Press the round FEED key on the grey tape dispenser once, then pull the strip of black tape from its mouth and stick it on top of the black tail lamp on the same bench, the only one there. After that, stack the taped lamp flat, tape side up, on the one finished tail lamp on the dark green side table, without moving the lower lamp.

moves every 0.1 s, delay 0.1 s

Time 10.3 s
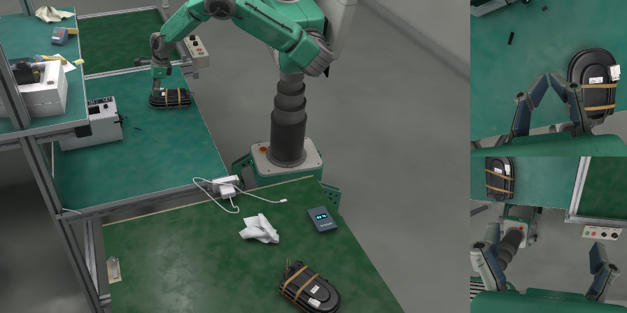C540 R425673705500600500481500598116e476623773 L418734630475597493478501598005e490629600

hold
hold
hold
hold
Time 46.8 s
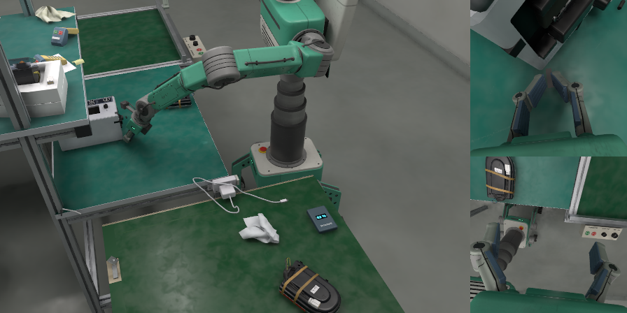C540 R426673705500600500481500598116e476623774 L395757588448583522539500592011e488662552

L501502500500500500495e499507499
hold
L501501501500500500495
L501501501
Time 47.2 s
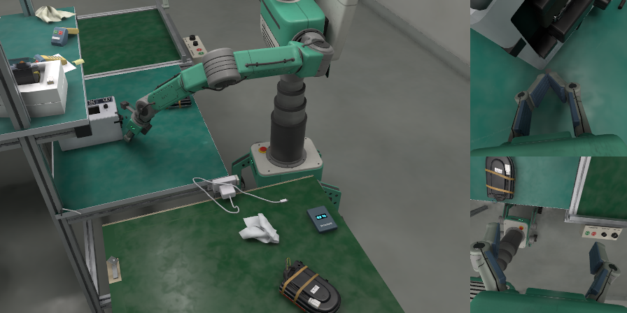C540 R425673705500600500481500598116e476623774 L395757588448583522539500592000e488663552

hold
hold
L501497501
L501494501
hold
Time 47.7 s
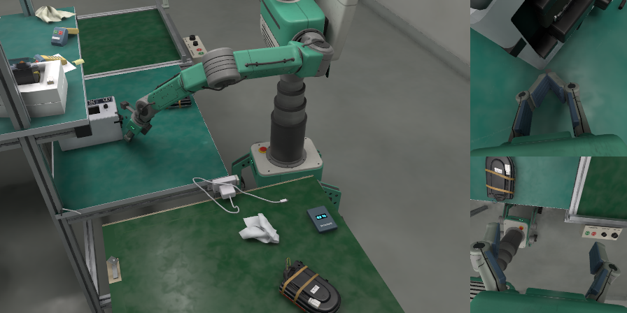C540 R425673705500600500481500598116e476623774 L395757588448583522539500592000e488662552

L502495500
hold
hold
hold
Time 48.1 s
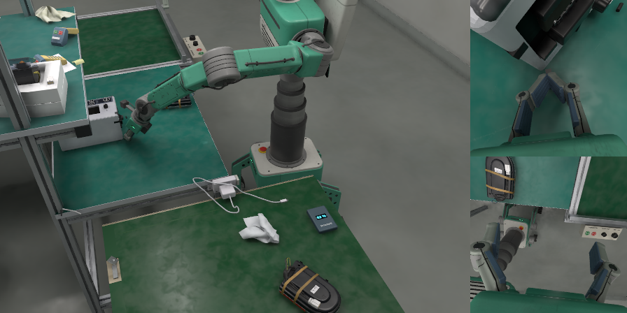C540 R425673705500600500481500598116e476623774 L395756588448583522539500592000e488661552

Le500508497
Le501513493
Le503514491
L506496498
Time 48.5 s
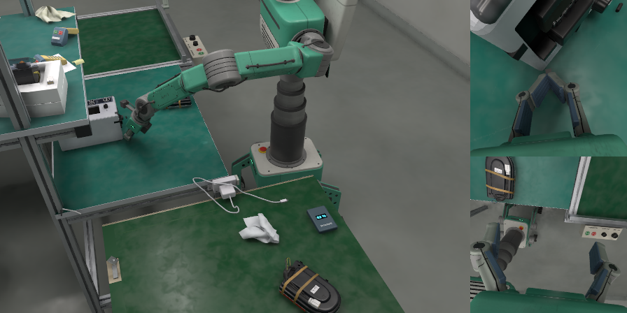C540 R425673705500600500481500598116e476623774 L395756588448583522539500592000e488663550

L512492496
L516481494
L519471494
L521464497e517474488
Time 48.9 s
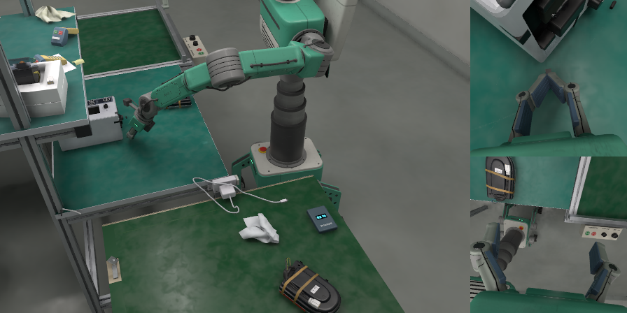C540 R425673705500600500481500598116e476623774 L399751586448582522539500592000e491660547

L523462504500498499500e516470494
L524470520500495499500e506462515
L524480536500492500500e496456538
L523491548500490500500e490467544
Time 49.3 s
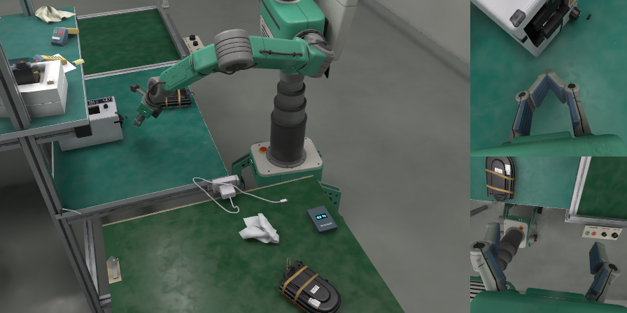C540 R426673705500600500481500598116e476623774 L409738593447582519533500594000e497640551

L522497552500489499500e488485535
L521500552500488499500e486499527
L520500552500488500500
L520500552500489500500
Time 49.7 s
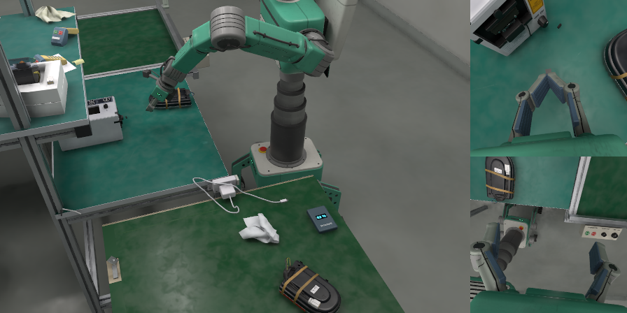C540 R425673705500600500481500598116e476623774 L417737614445583509517500598000e492636564

L520500552501489500500
L520500552501489500500
L520500551500489500500
L520499550500489500500
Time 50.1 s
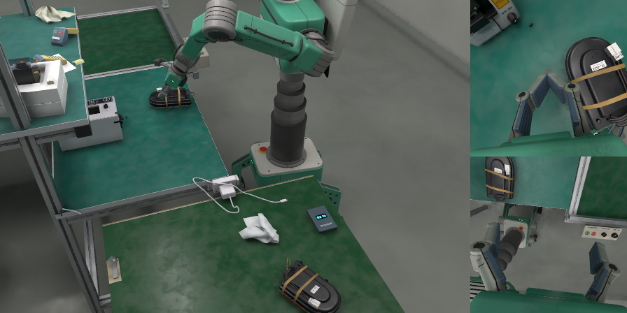C540 R425673705500600500481500598116e476623774 L424738633444583502504500600000e488636575

L519499549500489500500
L516499540500491500500
L512499528500494500500e495507526
L507499514
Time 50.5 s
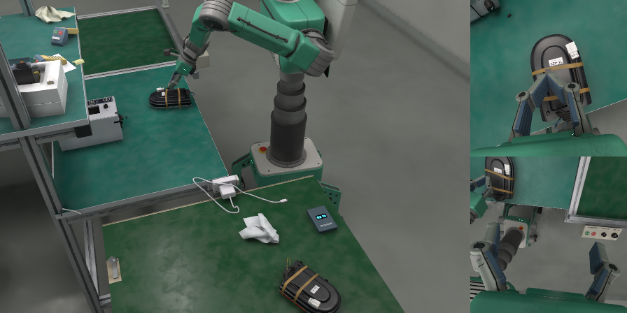C540 R425673706500600500481500598116e476623774 L431738651445583494490501599000e485636594

L503499504501499500500
L501499499
hold
hold
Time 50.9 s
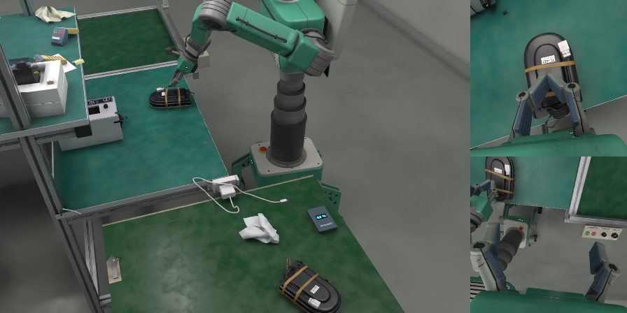C540 R425673705500600500481500598116e476623773 L432738654445583493488500599000e485637597

L501505499
L501512499
L501515499
L501513499
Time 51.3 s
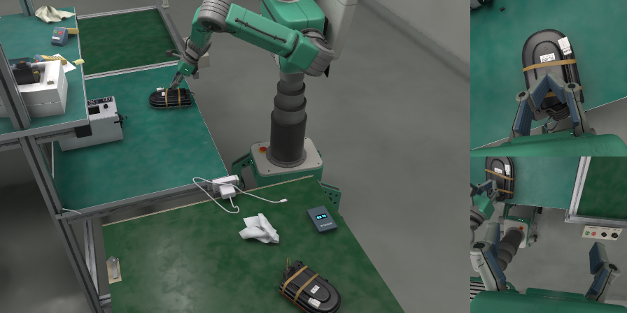C540 R425673705500600500481500598116e476623773 L432742654445583494488500599000e484639597

L501510499
L501508499
hold
hold
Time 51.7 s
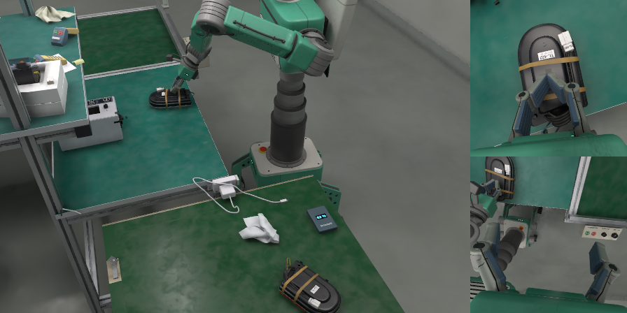C540 R425673705500600500481500598116e476623773 L432746653445583493488500599000e482642599

L502500499500500500511
hold
hold
hold
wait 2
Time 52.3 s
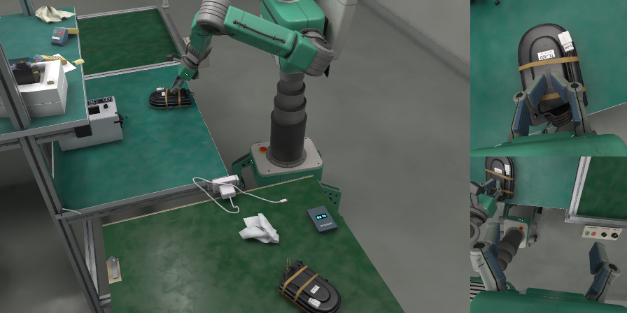C540 R425673705500600500481500598116e476623773 L432746653444583493488500599016e482642599

L501500499
L501496498500500498500
L501492498501500495500
L501491496501499490500
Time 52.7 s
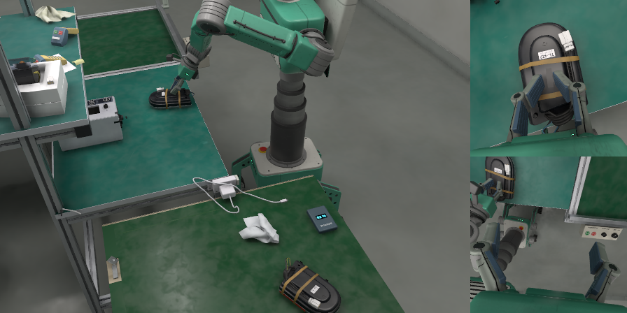C540 R425673705500600500481500598116e476623773 L432745653447585494488500599017e483641598

L501494495502500485500
L501497494502500482500e495513480
L501498493503500482500e493519480
L502498494503500481500e493521481
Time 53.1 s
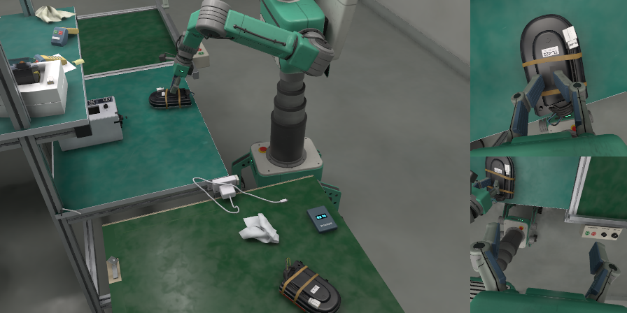C540 R425673705500600500481500598116e476623773 L432744651468595496487500599017e482644590

L502497494503500482500e493522485
L502497495502500485500
L502498496501500489500
L502498499501500494500
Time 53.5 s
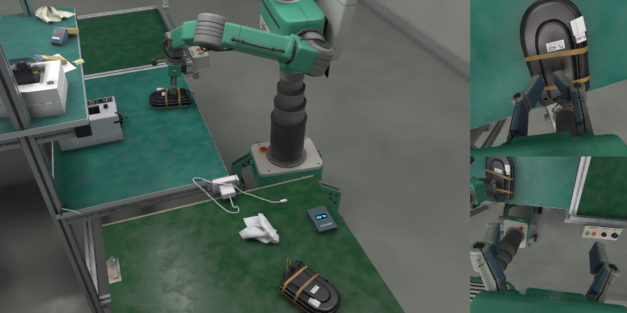C540 R425673705500600500481500598116e476623773 L433743649489599499487500599017e479651586

hold
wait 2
L501499499
L501499498
hold
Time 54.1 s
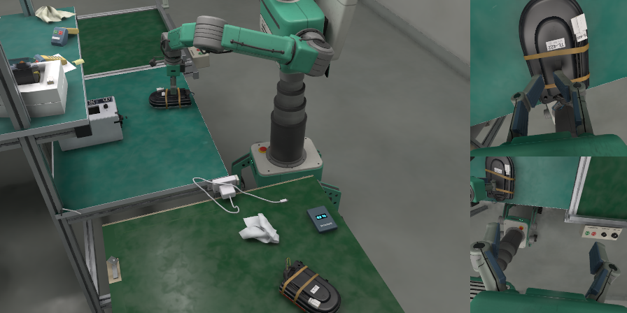C540 R425673705500600500481500598116e476623774 L433743649491600499487500599017e479652585

L501499498
hold
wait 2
L501503500
L501508500
